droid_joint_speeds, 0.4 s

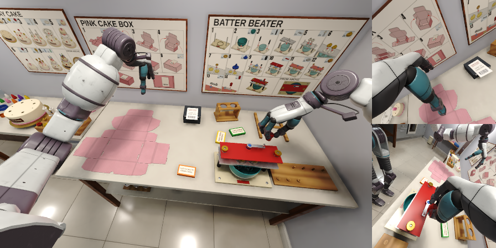R joints 90 72 -92 109 118 -63 -63, 531 -303 278, 0 -1 -100, -2 100 -1, 16, tips 22 40 153, 34 75 154, 9 76 155. L joints 53 39 -26 103 39 -92 28, 743 287 348, 0 0 -100, -100 0 0, 119, tips 21 13 152, 30 -130 154, 6 -130 154. Torso joints 568. Base. Camera 107 10 748, 68 8 -73, 12 -99 0

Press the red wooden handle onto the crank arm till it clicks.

[-0.08, -0.02, -0.01, -0.03, -0.03, 0.07, -0.05, 0.99, 0.000, 0.000, 0.000, 0.000, 0.000, 0.000, 0.000, 0.000, 0.000, 0.00, 0.00, 0.00, 0.00, 0.00, 0.00, 0.00, 0.00, 0.000, 0.000, 0.000, 0.000, 0.000, 0.000, 0.000, 0.000, 0.000, 0.000, 0.000, 0.000, 0.000]
